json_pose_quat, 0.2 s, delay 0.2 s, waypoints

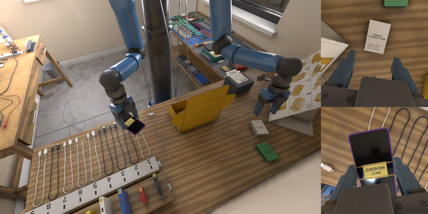R 344 -339 118, 24 4 -97, 48 -87 8, 70. L 557 260 105, 17 -5 -98, -30 -95 0, 68. Base. Camera 760 -316 688, -59 19 -78, 39 92 -6
{"right": {"position": [0.344, -0.339, 0.118], "rotation": [0.009, 0.960, 0.253, 0.122], "gripper": 0.070}, "left": {"position": [0.557, 0.260, 0.105], "rotation": [0.014, 0.985, -0.150, 0.089], "gripper": 0.068}, "base": [0.000, 0.000, 0.000]}

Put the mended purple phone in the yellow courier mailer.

{"right": {"position": [0.346, -0.226, 0.121], "rotation": [-0.034, 0.899, 0.422, 0.108], "gripper": 0.065}, "left": {"position": [0.556, 0.259, 0.105], "rotation": [0.013, 0.985, -0.148, 0.091]}}
